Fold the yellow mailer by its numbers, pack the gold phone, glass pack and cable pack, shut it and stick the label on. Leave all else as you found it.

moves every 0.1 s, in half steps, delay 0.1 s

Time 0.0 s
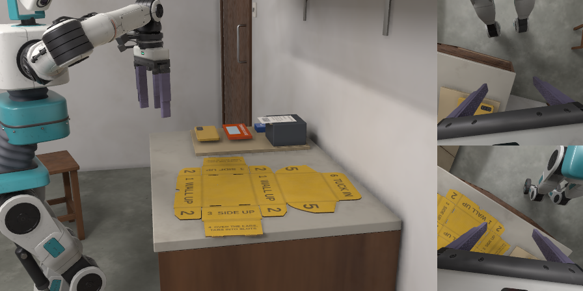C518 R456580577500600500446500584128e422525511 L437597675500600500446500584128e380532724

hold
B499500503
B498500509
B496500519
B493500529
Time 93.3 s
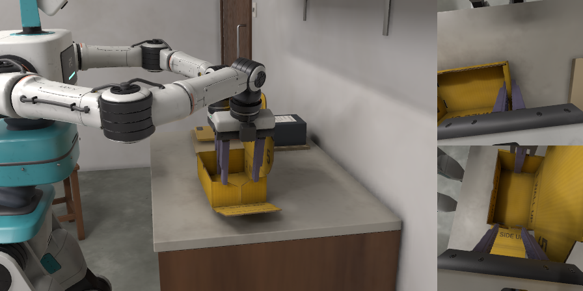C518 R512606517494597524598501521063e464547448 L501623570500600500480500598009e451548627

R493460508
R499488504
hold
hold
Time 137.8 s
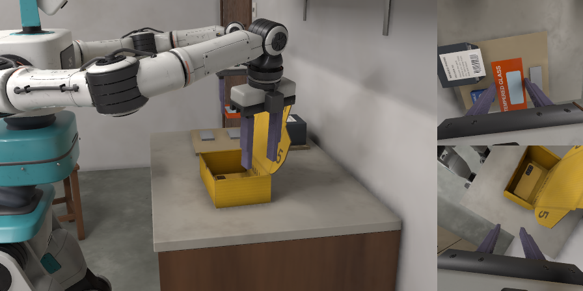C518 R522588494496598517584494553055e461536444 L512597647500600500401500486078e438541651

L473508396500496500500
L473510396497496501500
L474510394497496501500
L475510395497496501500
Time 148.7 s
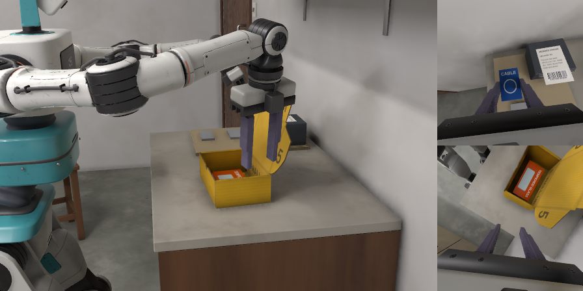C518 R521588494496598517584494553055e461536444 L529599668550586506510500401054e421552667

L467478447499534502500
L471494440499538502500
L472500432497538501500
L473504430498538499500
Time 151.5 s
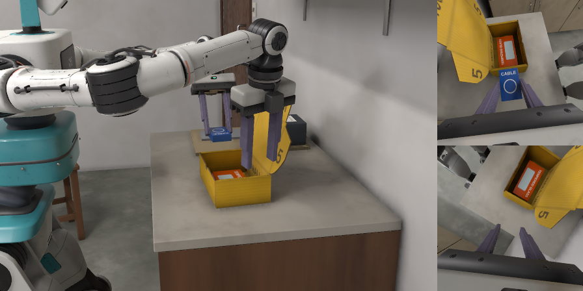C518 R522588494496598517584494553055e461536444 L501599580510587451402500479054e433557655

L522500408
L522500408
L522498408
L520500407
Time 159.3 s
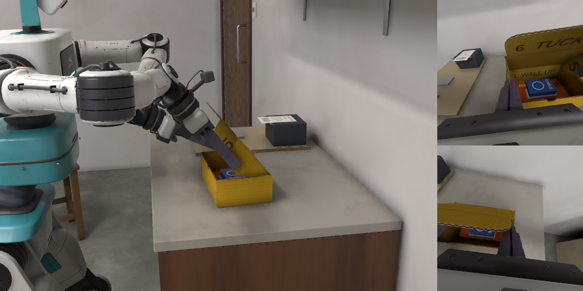C518 R510600521561578513520501402002e458539438 L500603568586547519523499403002e452543623

hold
R499502502499500502500
L502500501
hold
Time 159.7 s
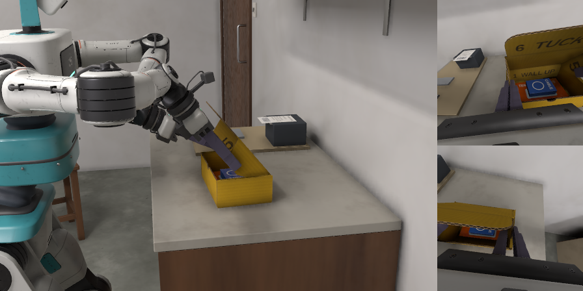C518 R510600521560579513520501402014e458539438 L500603568586547520523499403002e452543624

R487478495
R465450491
R468442471
R493454444500500500486
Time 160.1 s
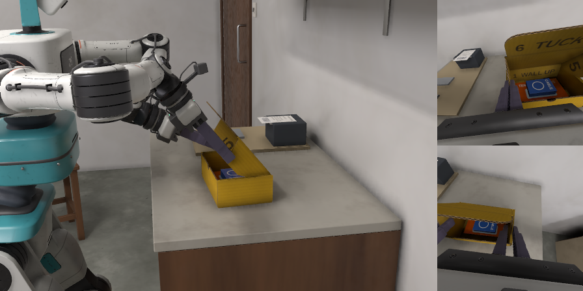C518 R505590517560579513520501402014e455536435 L500603568586547520523499403002e452543624

R508448443505498510500
R504426467513494528500e461472466
R513416500519490539500e489466496
R534422528522488543500
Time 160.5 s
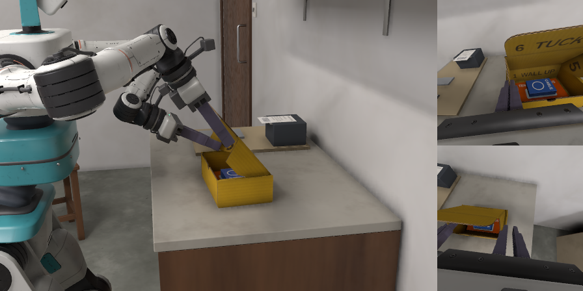C518 R507577511545586523523513404014e447531428 L500603568586547520523499403002e452543623

R531446559526486546500
R509472591526486546500
R489490605522490538500
R477498607517494530500
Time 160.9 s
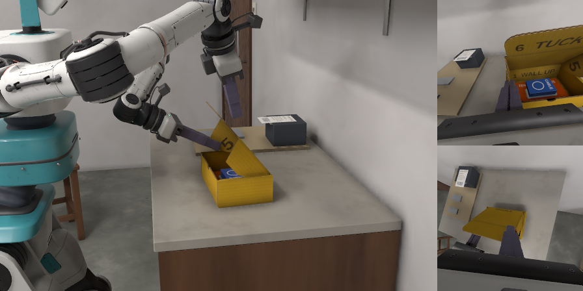C518 R510569528512590541524538411000e459529442 L500603568586547520523499403002e452543623

R472502603511496517500
R470502602
R465504577e515484540
R459508540
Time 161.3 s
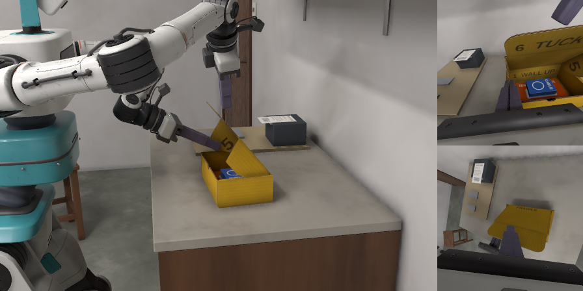C518 R502570550504589545522543413000e465528455 L500603568586547520523499403002e452543623

R456520509
R457534495 L500500500500500500500
R462548494
R470560495
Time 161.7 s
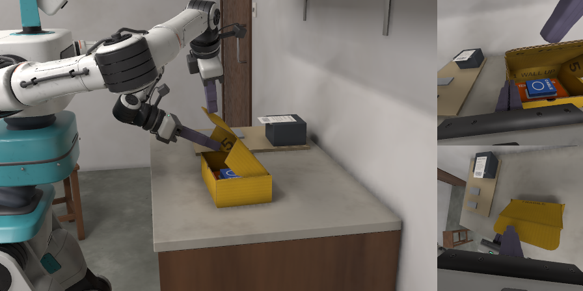C518 R494575550506589546522544413000e464530450 L499603568587546519522498403002e452543623

R484562496500500500500
R496556499500502494500
R508550501502502490500
R516550502502502490500
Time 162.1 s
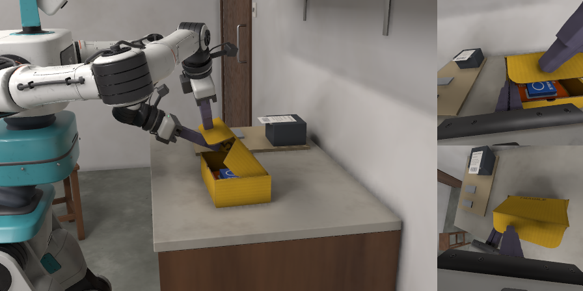C518 R494586550513587548524544414000e463534447 L499603568587546519522498403002e452543623

R525546503501502492500
R531538503500502494500
R533528504500502494500
R533520504501502492500
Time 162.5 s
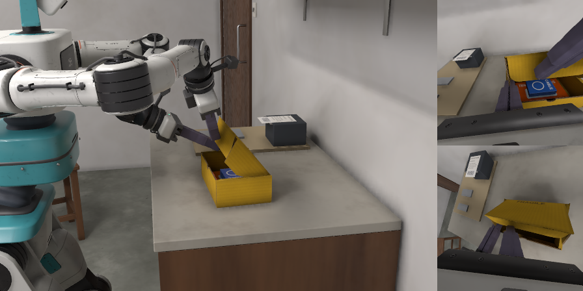C518 R499592551517586548525544414000e463538447 L500603568586548519523499403002e452543624

R526512504500502494500
R516504502
hold
hold
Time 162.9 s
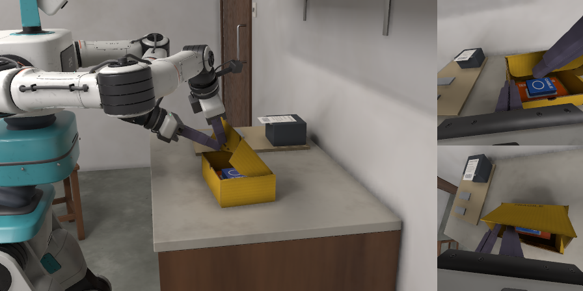C518 R502594552519585548526543414000e464539448 L500603568585548521524500403002e452543623

R499494497500500500500
R467474490498494512500
R438450479493488523500
R442430472493488523500
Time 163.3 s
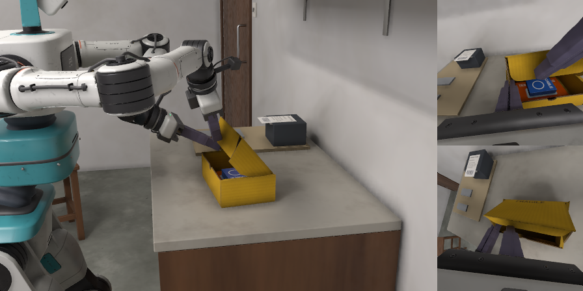C518 R493587549507588547526544414000e463536447 L500602568586547520523499403002e452543623

R469424469495492519500
R526442478497496518500
R577468493498496516500e521488546
R600484501497496514500
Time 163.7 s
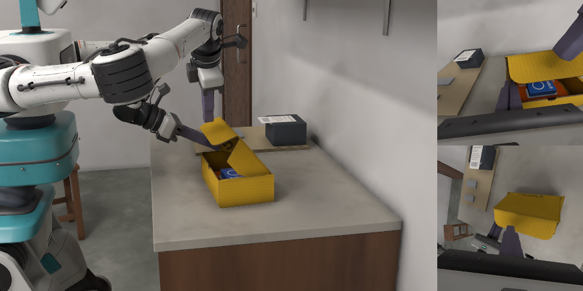C518 R499577545495589545523545414000e465532451 L500602568586547520523499403002e452543623

R597494502498496512500
R568536506499498508500
R539572510 L500500500500500500512
R519558507
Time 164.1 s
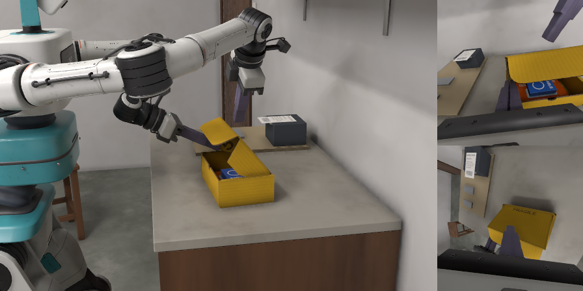C518 R514585547488589544522546414000e470535464 L500603568586547520523500403002e452543623

hold
hold
hold
hold
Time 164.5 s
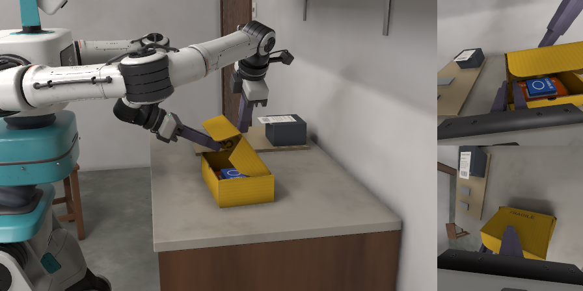C518 R515585547489589544522546414000e470536464 L500603568586547520523499403014e452543623

L494500498
L469498493e504484482
L444492490e507462464
L444476513e499438480
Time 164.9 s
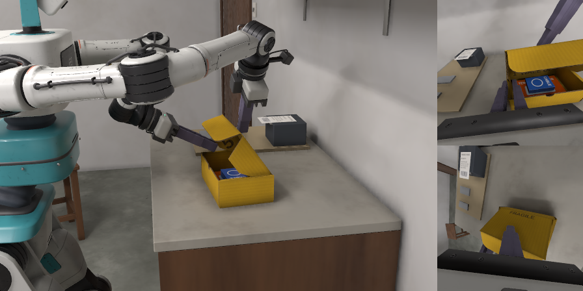C518 R515585547489589544522546414000e470537464 L493602567586547520523499403014e453539619

R500504500 L457458540499500502486e485414511
R500508500 L470438529492502516500e465388542
R500512500 L474422495481504533500e450396565
R498516499 L485424460477506545500
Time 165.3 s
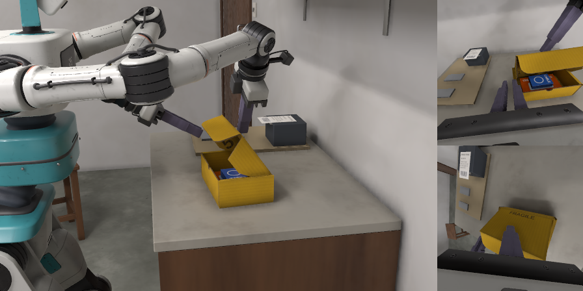C518 R515586547489589544522546414000e470537464 L485587569577562513521494402000e446518627

R500518500 L498438437474508546500
R502518501 L517462415472508545500
R502516501 L528488402472508545500
L529514400474508546500
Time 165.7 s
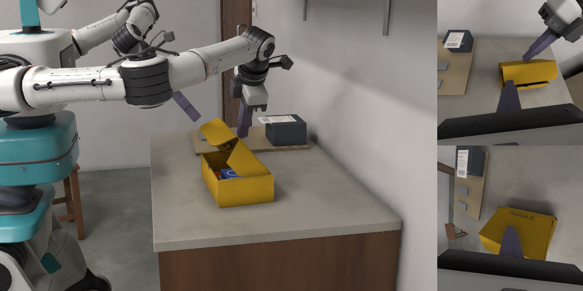C518 R515589547489589544522546414000e470538464 L488580553555583497520483403000e445517630

L524530408476508542500
L513524443484506526500
R500504500 L505510481
Le498494499
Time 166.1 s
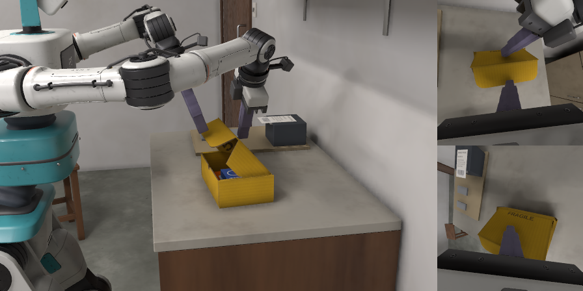C518 R515589547489589544522546414000e470538464 L491584541536592485520477405000e449523624

hold
hold
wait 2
L499502502
L501504503
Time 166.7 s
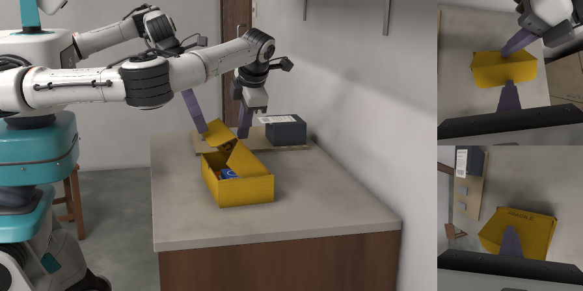C518 R515589547489589544522546414000e470539464 L491584541537592485520476405000e449522624

hold
hold
hold
R497504497500502500500 L498518499500502500500
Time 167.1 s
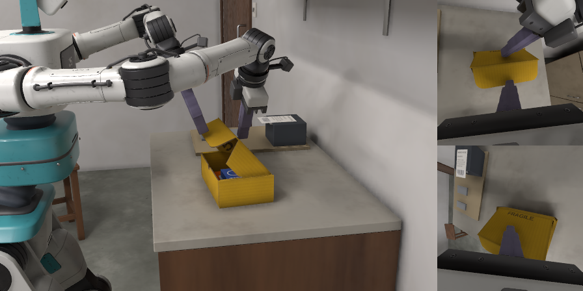C518 R515589547489589544522546414000e470539464 L491585541537592485520476405000e449523624

R493504495 L498538499
R493504495499502502500 L502544501500502500500
R499504497 L506540502
R501504498 L512536502
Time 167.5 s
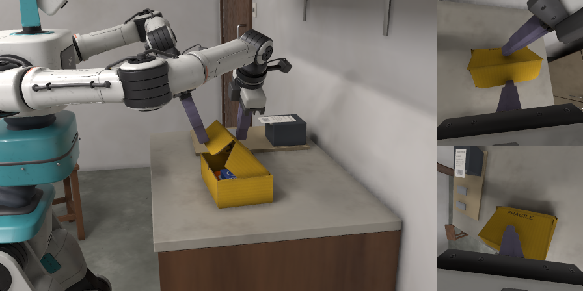C518 R514590546489589544520546413000e469539462 L491593541537592484518476405000e450527625

R500506500 L518530504
R500508500 L518526504
R502510501 L518524504
R502518501 L512526502
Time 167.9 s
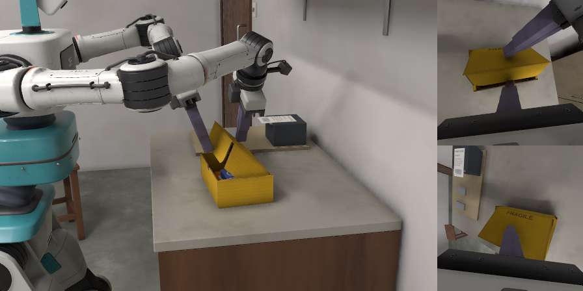C518 R514591546489589544521546413000e469540462 L495599542537592484518476405000e450530625

R500526500 L502528501
R500530500 L498524499
R500528500 L498518499
R502520501 L498510499
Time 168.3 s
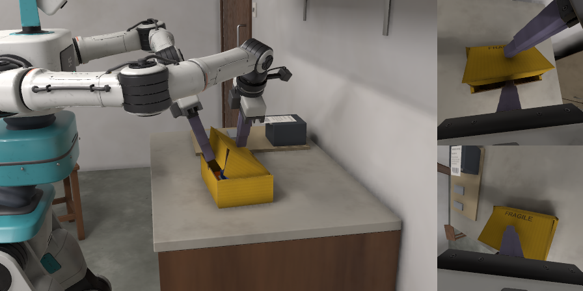C518 R514596546489589545520546414000e470542462 L495604542537592484519476405000e451533624

hold
hold
hold
R501516498 L500498500
R500526496498502499500 L494496498
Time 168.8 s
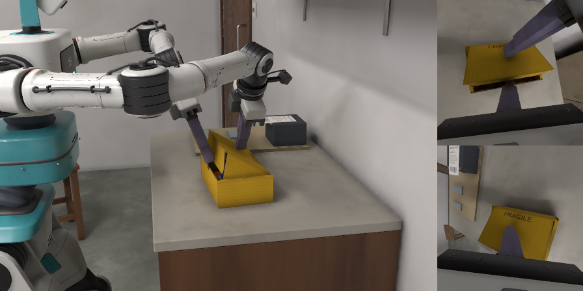C518 R513597546489589545520546414000e470542462 L494604542537592484518476405000e451533624

R500534496493502497500 L482488496
R501536496487500495500 L471480493
R500534500481500495500 L464474493
R502532501475500493500 L467474492
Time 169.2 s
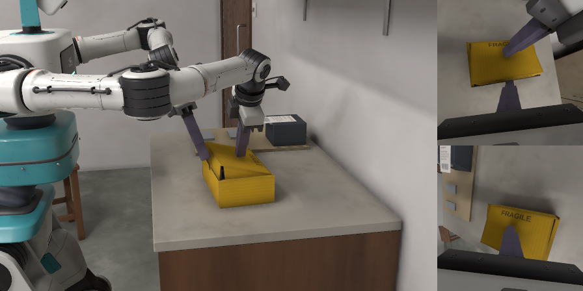C518 R513603546491592539521540411000e470543464 L489601541537592484518476405000e450530625

R504528500473500492500 L473474492
R504522500475500493500 L479478494
R504516500484500496500 L488488498
R504512500494500498500 L496498499
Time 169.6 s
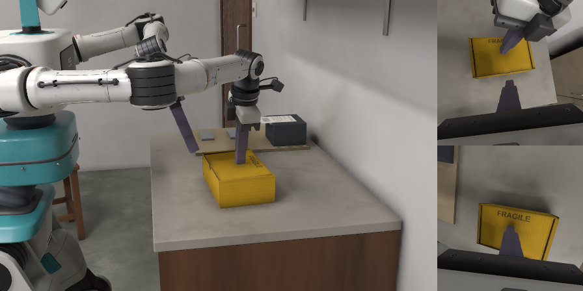C518 R513607546495598521522522405000e472540472 L484595539537591484518476405000e450528624

hold
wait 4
L503500499
hold
hold
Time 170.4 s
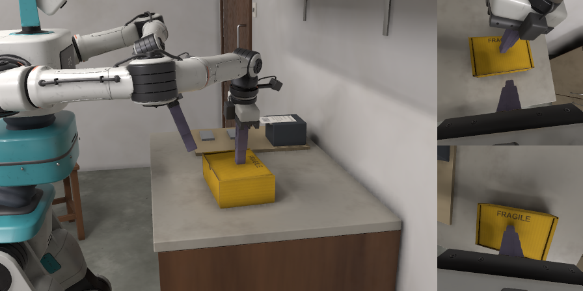C518 R513607546495598521522521405000e472540472 L484595539537592484519476405000e450528624

hold
R503478499496500499516 L517476534494488498527
R503446499492500499500 L530454567487474495500
R501424498490500498500 L535456588484466492500e463486580
R499426487491500496500 L536472592484464492500e460494579
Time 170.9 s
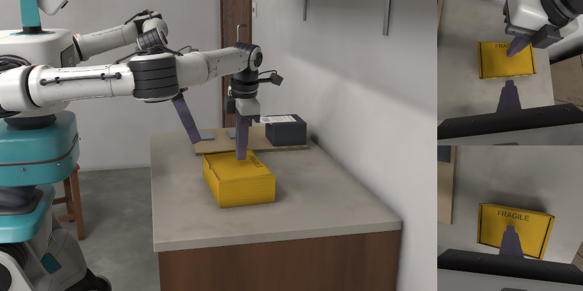C518 R513597546496599516523516404016e471534475 L489588551543589484532468411025e445526636

R500444461491500496500 L538486593484466492500
R501464441490502498500 L540494594486466493500
R498478431492500499500e488478457 L539498596485466494500
R498486425492500499500 L539498596485468494500
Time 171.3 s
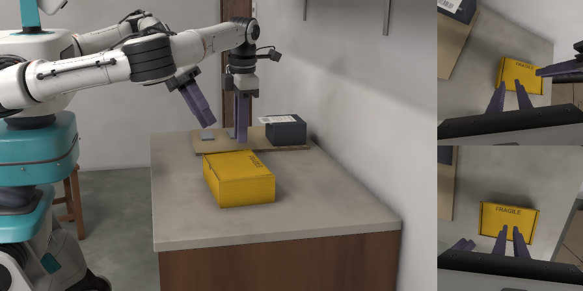C518 R513588536498600510522510403016e469528468 L496586569551585485550457425027e435529652

R498490425490500498500 L537496595486468493500
R498490425490500498500 L539496596486466493500
R498490425492500499500 L538496598486466493500e454514543
R499490429492500499500 L538496598486466493500e457510535
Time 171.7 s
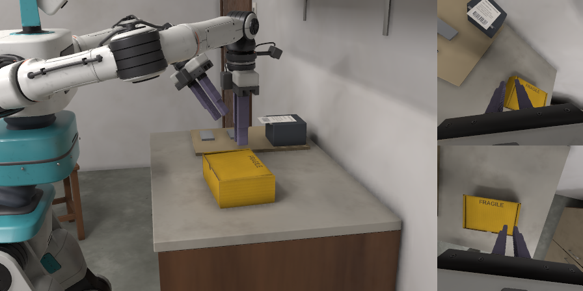C518 R513586520500600503522503403016e466526458 L505585590558581489564446445027e425533663

R499492457494500500500 L539496596486466493500
R499498487 L539496596486468493500
R500500500 L540496598486468493500
L540496598486466493500
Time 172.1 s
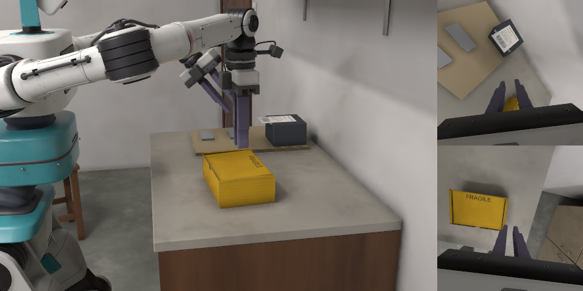C518 R513585512500600500522500403016e465525455 L514584614565576496572437471027e416537669

L539500596484462492500e478508513
L541508590482460491500
L540536569484464492500
L536560541488468493500
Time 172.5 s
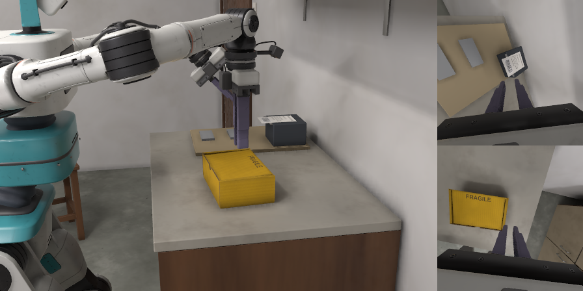C518 R513585512500600500522500403016e465525455 L522586632569572505572431498027e414540671

L522546517493482495500
L507516503
L500500500
hold
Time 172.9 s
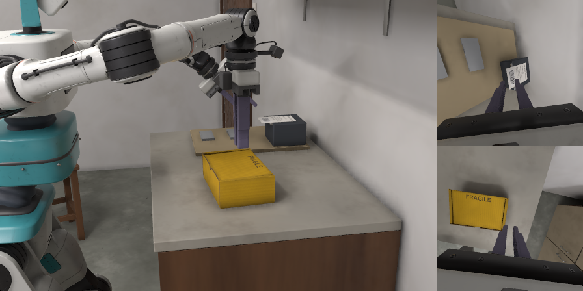C518 R513584512500600500522500403016e465525455 L526593636570571509570429509027e415543670

L500500500500500500500
hold
hold
L498498499
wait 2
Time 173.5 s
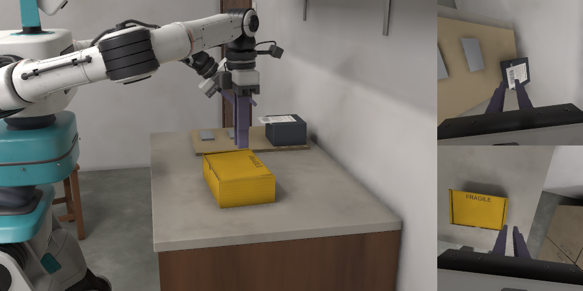C518 R513585512500600500522500403016e465525455 L526593636570571509570429509027e415543671

hold
L518520503
L538540506
L542546507
L537534505
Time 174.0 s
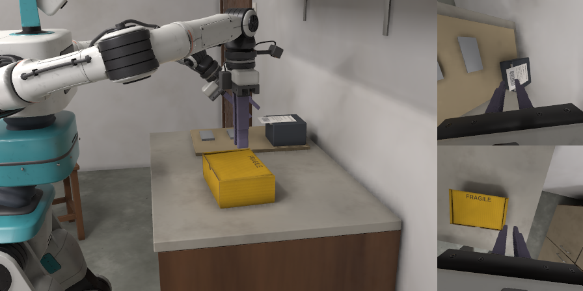C518 R513585512500600500522500403016e465525455 L532600637570571509571430509027e420545668

L529510502e520500486
L523492502e514488490
L515482501e508488495
L507482503e503494497
